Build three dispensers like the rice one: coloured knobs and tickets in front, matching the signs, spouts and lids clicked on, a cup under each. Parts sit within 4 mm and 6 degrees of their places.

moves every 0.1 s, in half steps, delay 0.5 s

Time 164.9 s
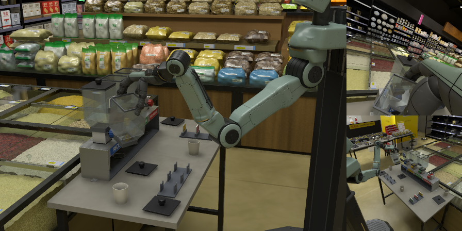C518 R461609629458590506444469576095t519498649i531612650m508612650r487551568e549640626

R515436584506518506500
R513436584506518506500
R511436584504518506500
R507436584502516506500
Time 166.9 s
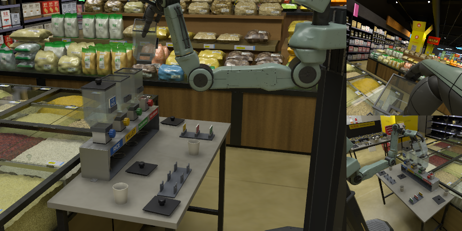C518 R470553728460584537506462592095t519498649i531612650m508612650r487551568e528598673

hold
R500500502502500500500
hold
R500498498
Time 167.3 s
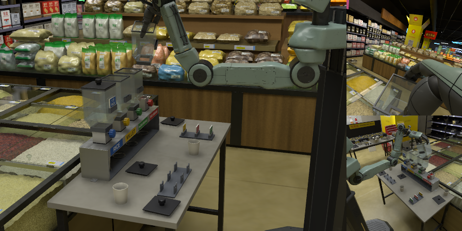C518 R468556737461585535511466593095t519498649i531612650m508612650r487551568e529596682

hold
hold
R494524538492506500500
R485550572486510500500t502521501i500488501m499490499r500501500
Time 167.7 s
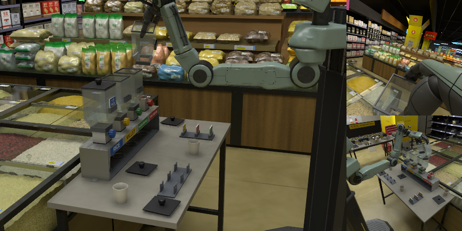C518 R468556737461585536511465593095t519498649i531612650m508612650r487551568e529596681

R481568584482512500500
R479576576482512502500
R481580564480510502500
R485584558480510500500
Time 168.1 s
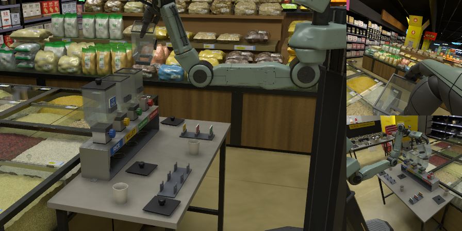C518 R468556738461585536511466593095t519498649i531612650m508612650r487551568e529596681

R487588556480510500500
R485590552478510500500
R488578540480508500500
R494558526484506500500
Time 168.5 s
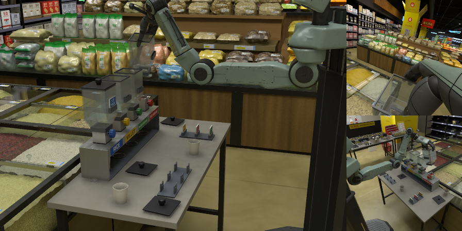C518 R463572755464589527520479596094t520498649i531611650m508612650r487552568e532597692

R498530512492504500500
hold
hold
R502498498
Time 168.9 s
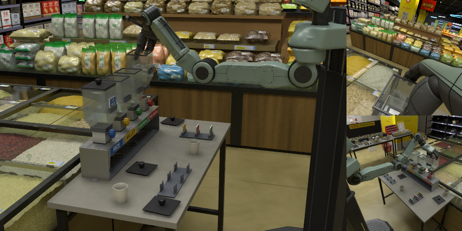C518 R460592766467593514527495596094t520498649i531611650m508612650r487552568e535598701

hold
hold
R504500500
R508506498
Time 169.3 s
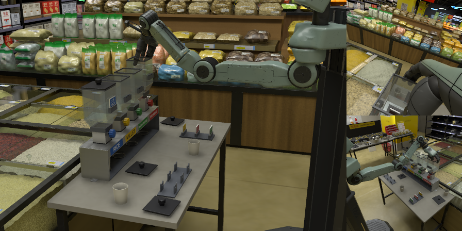C518 R459598768467594510529500596094t520498649i531611650m508612650r487552568e536597704

R506512498
R502514500
R500516500
R502516498t500522501
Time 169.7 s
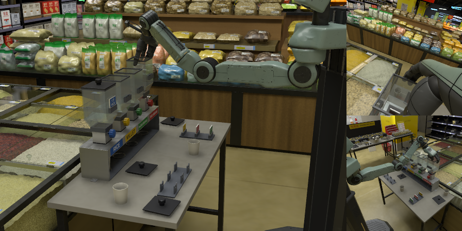C518 R459599768467594510529500596094t520498649i531611650m508612650r487552568e536598704

R502512498
R500512500
R500512500
R502508500
